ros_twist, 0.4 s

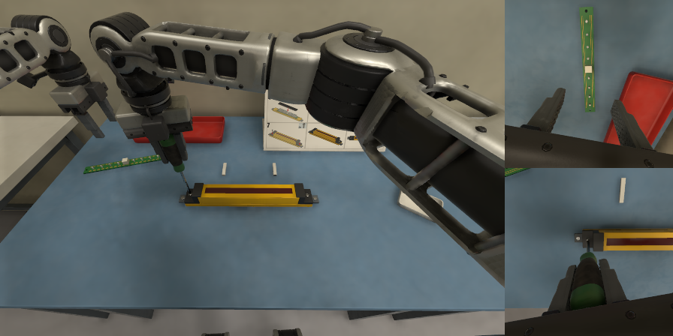R 419 151 177, 0 0 -100, 18 -98 0, 29. L 571 379 152, 0 0 -100, 100 -5 0, 63. Base. Head -2 49. Camera 118 -4 471, 66 -3 -75, -4 -100 0

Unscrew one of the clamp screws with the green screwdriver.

right_twist: {linear: {x: -0.003, y: 0.004, z: 0.004}, angular: {x: -0.01, y: 0.00, z: -1.33}}
right_gripper: {position: 0.019}
left_twist: {linear: {x: 0.000, y: 0.000, z: 0.000}, angular: {x: 0.00, y: 0.00, z: 0.00}}
left_gripper: {position: 0.063}
cmd_vel: {linear: {x: 0.000, y: 0.000}, angular: {z: 0.000}}
head: {pan: 0.00, tilt: 0.00}
